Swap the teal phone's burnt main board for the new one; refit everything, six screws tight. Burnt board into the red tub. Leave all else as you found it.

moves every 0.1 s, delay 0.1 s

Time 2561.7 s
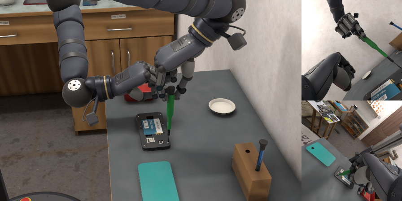C534 R514617431496600506403497476002t516536625i516562625m507545563r490543556l479540552e481540397 L513632458585549519449586506000t521456581i517452624m506456574r490460566l477462560e442594521

hold
hold
hold
R500499499
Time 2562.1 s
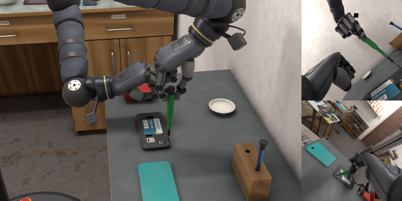C534 R514617431496600506403497476002t516536625i516562625m507545563r490543556l479540552e481540397 L513632458585549519449586506000t521456581i517452624m506456574r490460566l477462560e442594521

hold
hold
hold
R499499500
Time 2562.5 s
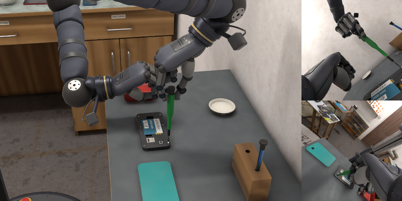C534 R514617430496600506403497476002t516536625i516562625m507545563r490543556l479540552e481540397 L513632458585549519449586506000t521456581i517452624m506456574r490460566l477462560e442594521

hold
R500499500
R500499500
hold
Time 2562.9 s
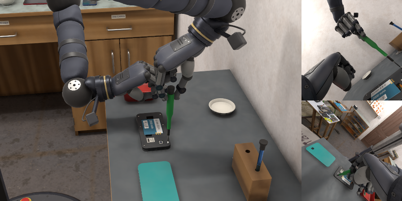C534 R514617430496600505403497476002t516536625i516562625m507545563r490543556l479540552e481540397 L513632458585549519449586506000t521456581i517452624m506456574r490460566l477462560e442594521

hold
hold
R500500500
R501501500
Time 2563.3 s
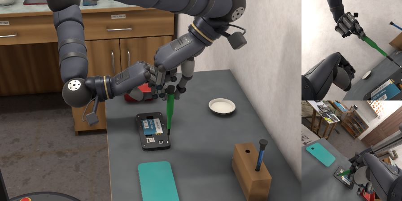C534 R514617430496600506403497476002t516536625i516562625m507545563r490543556l479540552e481540397 L513632458585549519449586506000t521456581i517452624m506456574r490460566l477462560e442594521

hold
R500501501
hold
hold
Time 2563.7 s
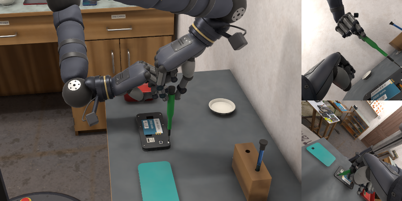C534 R514617431496600506403497476002t516536625i516562625m507545563r490543556l479540552e481540397 L513632458585549519449586506000t521456581i517452624m506456574r490460566l477462560e442594521

R499500501
hold
R499499501
R500499501
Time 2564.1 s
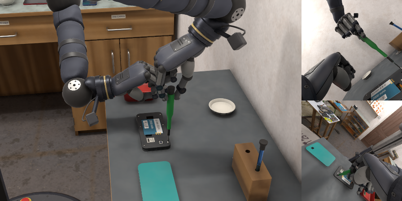C534 R514617431496600505403497476002t516536625i516562625m507545563r490543556l479540552e481540397 L513632458585549519449586506000t521456581i517452624m506456574r490460566l477462560e442594521

hold
hold
hold
hold
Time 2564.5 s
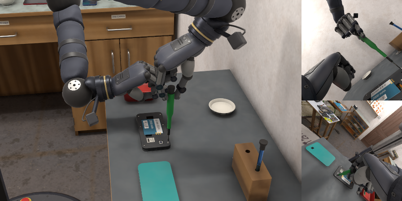C534 R514617431496600506403497476002t516536625i516562625m507545563r490543556l479540552e482540397 L513632458585549519449586506000t521456581i517452624m506456574r490460566l477462560e442594521

R499499501
hold
R500498501
R500497501500502500500
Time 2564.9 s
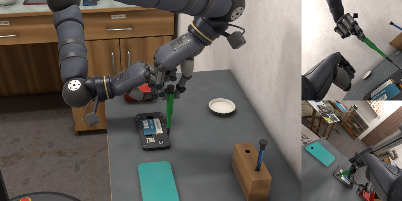C534 R514617431496600505403497476002t516536625i516562625m507545563r490543556l479540552e482540397 L513632458585549519449586506000t521456581i517452624m506456574r490460566l477462560e442594521

R498496499501509499500
R496497496502520497500
R496499496502532498500e489500470
R497500497501541499500e486501468
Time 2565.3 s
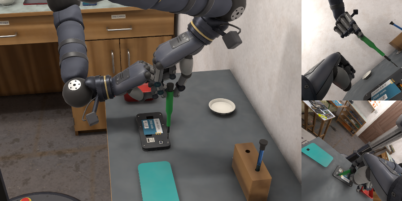C534 R513616431500600507400500496002t516536625i516562625m507545563r490543556l479540552e479540389 L513632458585549519449586506000t521456581i517452624m506456574r490460566l477462560e442594521

R498500498501545500500
R498500499501546500500
R498499499500546500500e476501461
R498499499500546500500
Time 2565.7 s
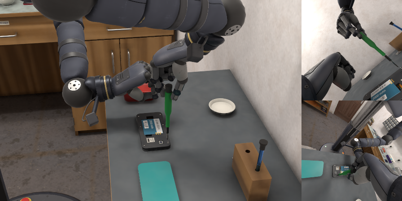C534 R513616430504600507414500552002t516536625i516562625m507545563r490543556l479540552e473541378 L513632458585549519449586506000t521456581i517452624m506456574r490460566l477462560e442594521

R498500499501547500500e473497463
R498500499501547500500
R497500499500546500500
R498500500500544500500e477489475
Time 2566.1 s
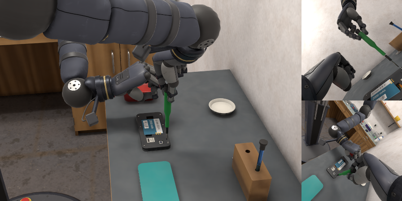C534 R512616429507600502467500594002t516536625i516562625m507545563r490543556l479540552e461540363 L513632458585549519449586506000t521456581i517452624m506456574r490460566l477462560e442595521

R498500501501536499500
R499499501501527499500
R499501500500515500500
R500502500
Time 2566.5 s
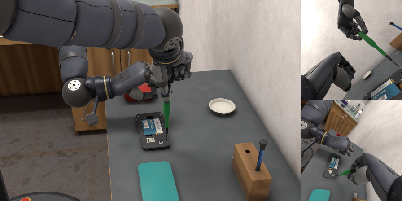C534 R512616429508600498520500598002t516536625i516562625m507545563r490543556l479540552e454536355 L513632458585549519449586506000t521456581i517452624m506456574r490460566l477462560e442594521

R500502501
R500502500
hold
hold
